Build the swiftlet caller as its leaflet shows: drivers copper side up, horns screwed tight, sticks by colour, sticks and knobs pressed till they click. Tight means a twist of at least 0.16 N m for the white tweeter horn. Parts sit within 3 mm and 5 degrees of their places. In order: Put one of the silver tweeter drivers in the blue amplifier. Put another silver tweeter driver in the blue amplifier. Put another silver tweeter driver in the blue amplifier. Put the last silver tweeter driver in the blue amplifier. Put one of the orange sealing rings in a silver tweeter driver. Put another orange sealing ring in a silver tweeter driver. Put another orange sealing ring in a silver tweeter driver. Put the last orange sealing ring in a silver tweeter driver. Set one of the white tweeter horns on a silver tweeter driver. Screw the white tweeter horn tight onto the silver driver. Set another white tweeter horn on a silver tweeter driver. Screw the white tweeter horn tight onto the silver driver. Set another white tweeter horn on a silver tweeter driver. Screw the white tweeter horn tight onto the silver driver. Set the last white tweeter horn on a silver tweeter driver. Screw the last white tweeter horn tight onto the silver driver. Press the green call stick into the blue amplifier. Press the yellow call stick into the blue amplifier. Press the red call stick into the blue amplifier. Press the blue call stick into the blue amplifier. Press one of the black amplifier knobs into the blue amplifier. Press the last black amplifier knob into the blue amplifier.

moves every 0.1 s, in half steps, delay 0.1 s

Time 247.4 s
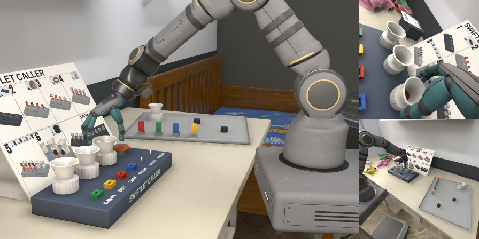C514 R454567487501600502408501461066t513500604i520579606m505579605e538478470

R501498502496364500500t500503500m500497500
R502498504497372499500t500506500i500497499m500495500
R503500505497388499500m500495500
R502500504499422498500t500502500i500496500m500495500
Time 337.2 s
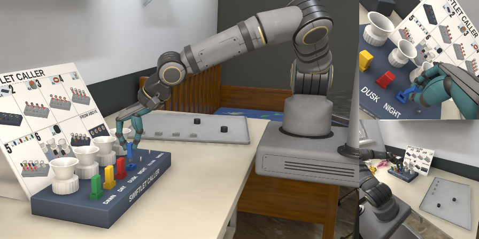C514 R471569477502600501407502537007t513529604i521548606m506549605e569494471

R500514503
R500514503
R500514503
R500514500
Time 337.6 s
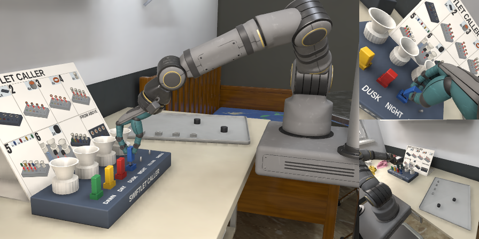C514 R471571477502600501407502537007t513529604i521548606m506549605e569495470

R500518500
R500520500
R500522503
hold
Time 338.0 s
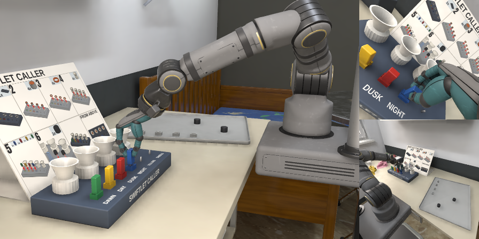C514 R471573477502600501407501537007t513529604i521548605m506549604e568496470

hold
R501500501
R501492501
hold
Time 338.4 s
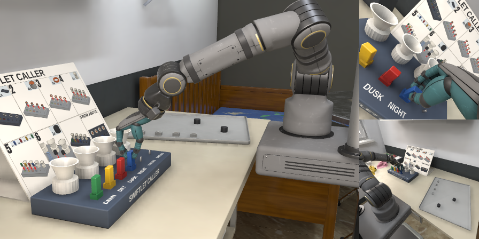C514 R471574477502600501407501537007t513529604i521548605m506549604e568496470

R500492503
hold
hold
hold
R500498500t501507498i499496499m500497499
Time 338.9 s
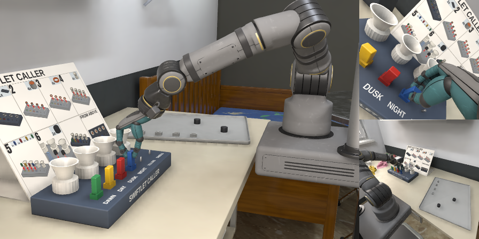C514 R471573477502600501407502537007t513529604i521548606m506549605e568495470

Rt499500500i500499500m500499500
R500500500t500499500i500501500m500501500
Rt500499500i500502500m500502500
R500498503t500498500i500502500m500503500
R500492503t500498500i500503500m500503500
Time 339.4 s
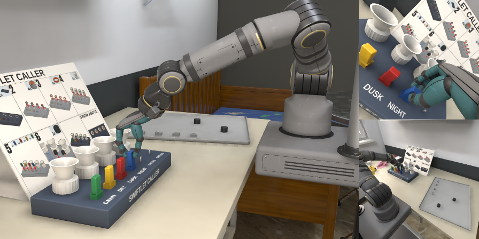C514 R471573477502600501407502537011t513527605i521550606m506551605e568496470

R500468506t500493500i500509500m500507500
R498442513t500499500i499503500m500501500e512478510
R493422545500496500500t500495500i499506500m500505500e508458529
R486420584499492501500t500492500i499509499m500509500e497444549
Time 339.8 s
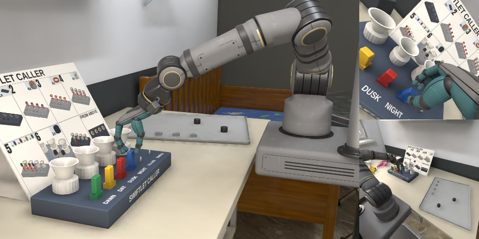C514 R471569477502600501407502537021t513522605i521556606m506556605e569494471

R483442623499490501500
R487468641499488501500t500494500
R497490648499488501500i500502500
R507504647499486501500
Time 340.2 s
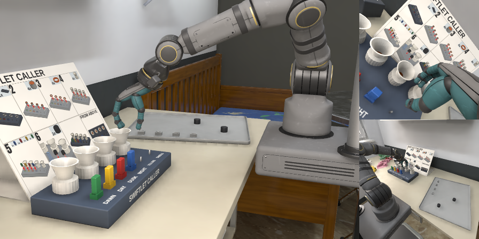C514 R469559494501600500405501533036t512515605i520564605m506564605e567484481

R519510646500486503500
R529512645501486501500
R539512644501488501500
R548510642500488500500
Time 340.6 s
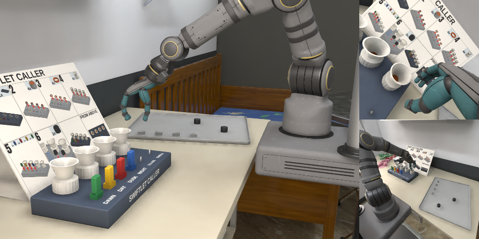C514 R472560518500600500403500525038t512514605i520565605m506565605e564475499

R559510639500486500500
R569510638500486500500
R581512636500486500500
R591512634500486500500
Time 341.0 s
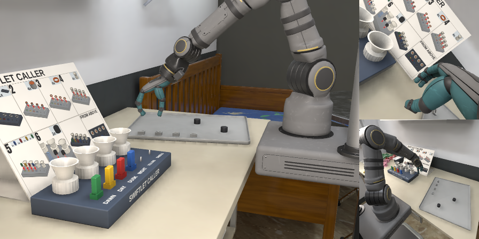C514 R481562541500600500402500518038t512514605i520565605m506565605e567469518

R600512633500486500500e527492546
R610512632500486500500e522496535
R622514630500486500500
R632516626500486500500
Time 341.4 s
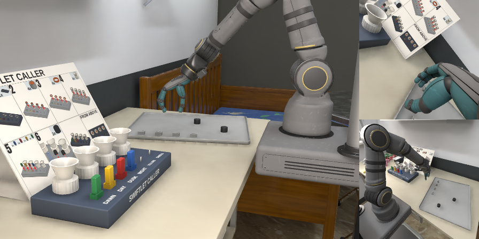C514 R497564563500600500401500510038t512514605i520565605m506565605e572468527

R643520623500488500500
R649528618501488499500
R649544609501488499500
R638558598501488499500
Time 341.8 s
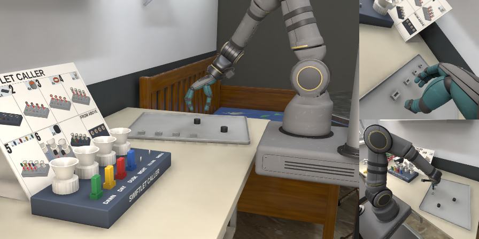C514 R521567583500600500400500503038t512514605i520565605m506565605e573469534

R605568571
R566568545
R533550521500498500500
hold
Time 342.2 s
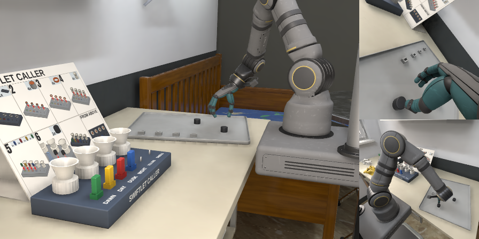C514 R540578596500600500400500497038t512514605i520565605m506565605e568475546

hold
hold
hold
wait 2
R500500497
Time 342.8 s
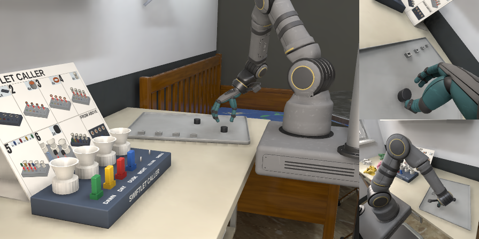C514 R542581597500600500400500497038t512514605i520565605m506565605e567476549

hold
hold
hold
hold
R499512501
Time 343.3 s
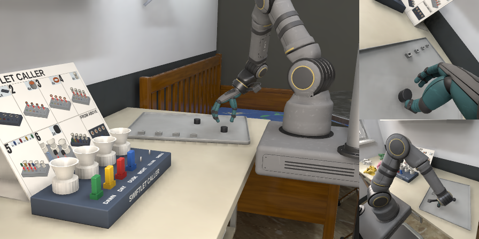C514 R542581597500600500400500497038t512514605i520565605m506565605e567476549

R499522501
R500532500
R500534500t500504500i500498500m499497500
R500530500t500506500i500495500m499495500
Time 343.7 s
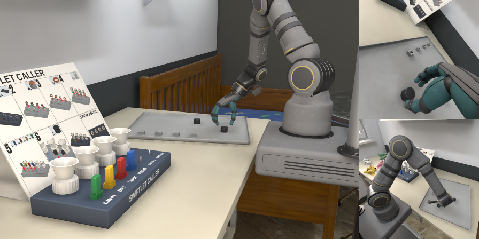C514 R542585597500600500400500497038t512514605i520565605m506565605e566478550

R499522501t500506500
R499512501t500505500i500495500m500495500
R500506500t500505500i500495500m500495500
Rt500505500i500495500m500495500
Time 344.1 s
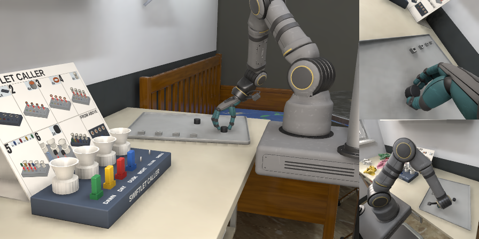C514 R542588597500600500400500497025t513521605i520559605m505559605e564480553

Rt500505500i500495500m500495500
Rt500503499i500499500m500499500
R497496500t501512497i499495499m500496498
R488474493t502520493i499492497m500492496
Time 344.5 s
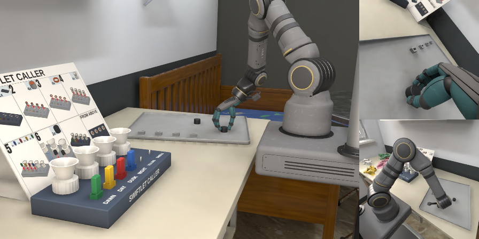C514 R542588597500600500400500497021t512523605i520557606m505556606e564480553

R472450479500496500500t502521492i498490497m500490496
R438432451500492500500t502522492i498488496m500489496
R402430422500486500500
R376442397499484499500t502520493
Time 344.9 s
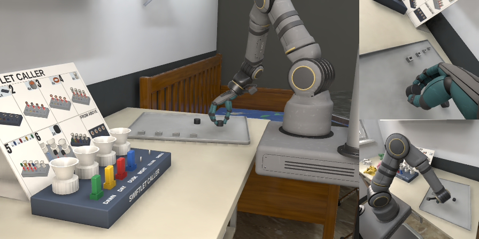C514 R536581593500600500400500494018t513525604i520556605m505556605e566476548

R366456384500482500500
R371468377500480500500
R377472374500480500500
R385476372500480500500
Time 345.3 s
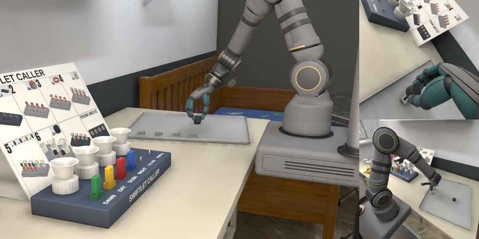C514 R514573574500600500401500484019t513525604i520556605m505555605e569471536

R392476368499480501500e489496459
R402478364499480501500
R411478361499480501500
R421478360500480500500
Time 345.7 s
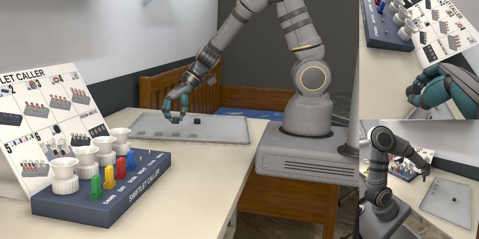C514 R496569552501600500404501472019t513525604i520556605m505555605e567470529

R428478359500480500500
R438478358499480501500
R445478357499482501500
R455480353499482501500
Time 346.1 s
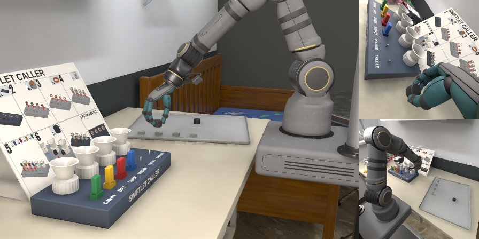C514 R484566528501600500408501462019t513525604i520556605m505555605e565470523

R462484352500480500500
R474498352500480500500
R480514362499482501500
R489534392499486501500e470520465
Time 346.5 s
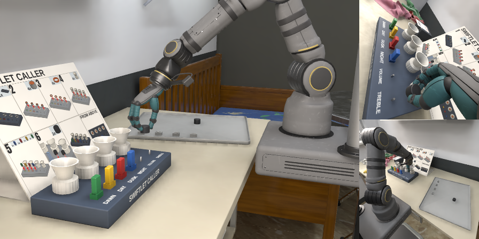C514 R477564504501600501412501452019t513525604i520556605m505555605e563471517

R494546429
R497540465
hold
hold
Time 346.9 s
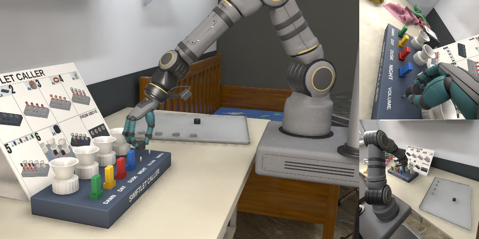C514 R476571491501600500415501448019t513525604i520556605m505555605e558475513

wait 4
R500498503
hold
hold
R503498506500500503500
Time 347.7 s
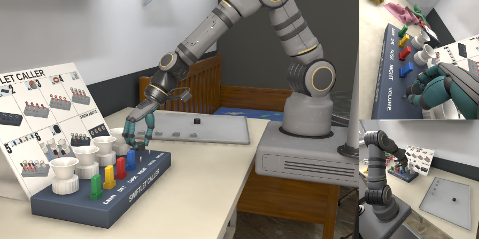C514 R476571491500600500415500448019t513525604i520556605m505555605e557475513

R504500507503500506500
R504506507
R503514506
R500522503
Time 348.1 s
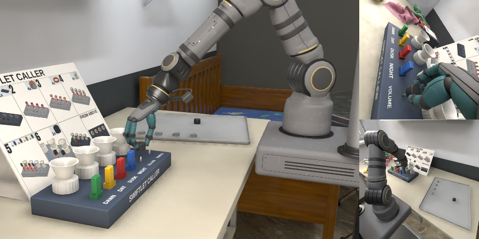C514 R476572492498600501415499448019t513525604i520556605m505555605e558474513

R500526503
R499522501
R499518501
R500516500
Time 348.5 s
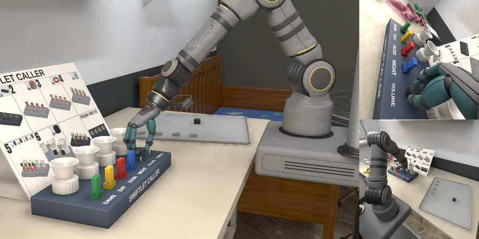C514 R476576492498600501415499448019t513525604i520556605m505555605e555476515

R500518503
R500516503
R500516503
R500514503
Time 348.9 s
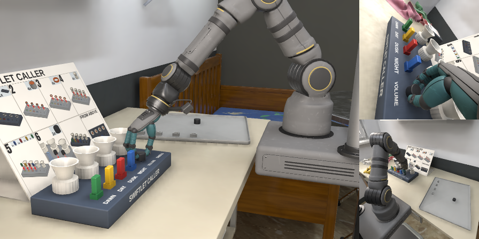C514 R476579492498600501415499448018t513525604i520556605m505555605e554477516

R500512500
hold
hold
R500500503
